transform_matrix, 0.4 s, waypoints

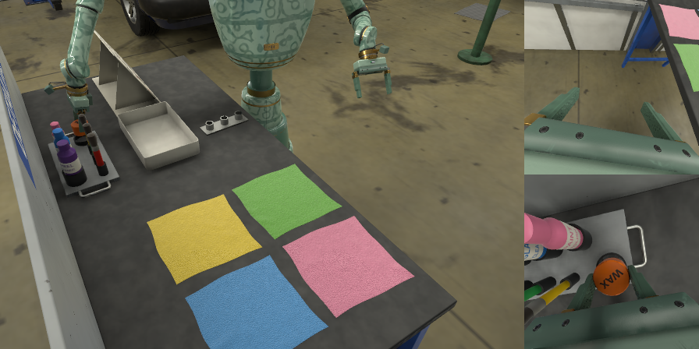R 205 -730 84, 8 -19 -98, -95 -31 -1, 57. L 382 328 158, 64 0 -77, 0 -100 0, 110. Base. Camera 1547 -421 885, -73 20 -65, 26 96 0
right matrix: 0.303 -0.950 0.077 0.205 -0.930 -0.313 -0.194 -0.730 0.208 -0.013 -0.978 0.084; gripper: 0.057
left matrix: 0.766 0.001 0.642 0.382 0.001 -1.000 0.001 0.328 0.642 0.000 -0.766 0.158; gripper: 0.110
base: 0.000 0.000 0.000

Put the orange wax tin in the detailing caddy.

right matrix: 0.307 -0.949 0.075 0.208 -0.928 -0.316 -0.199 -0.732 0.212 -0.009 -0.977 0.072; gripper: 0.051
